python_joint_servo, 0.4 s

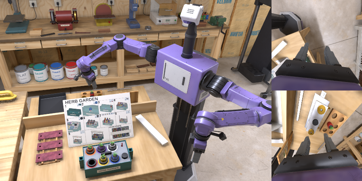R joints 100 86 71 96 -49 -119 -136, 398 -508 205, -26 -2 -97, 10 -99 0, 48. L joints 142 81 46 114 -43 -115 10, 430 386 313, 0 0 -100, 85 53 0, 54. Torso joints 842. Base. Camera 1116 675 1152, -57 -58 -59, -74 68 4
right.servo_j([1.751, 1.494, 1.242, 1.675, -0.848, -2.074, -2.366])
right.gripper.move(0.048)
left.servo_j([2.474, 1.409, 0.796, 1.987, -0.744, -1.999, 0.177])
left.gripper.move(0.054)
torso.move(0.842)
base.move(0.000, 0.000, 0.000)

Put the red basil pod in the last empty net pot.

right.servo_j([1.661, 1.518, 1.140, 1.450, -0.929, -1.951, -2.604])
